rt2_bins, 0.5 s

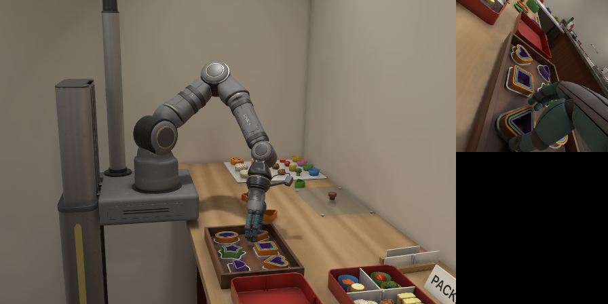R 309 -241 36, -1 0 -100, -50 -87 1, 56, tips 12 4 105, 18 73 105, 3 73 105. Base. Camera 9 -1390 547, 18 95 -24, 98 -19 1

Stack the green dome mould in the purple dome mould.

0 162 154 165 128 128 152 78 128 128 128 128 128 128 128 128 128 128 128 128
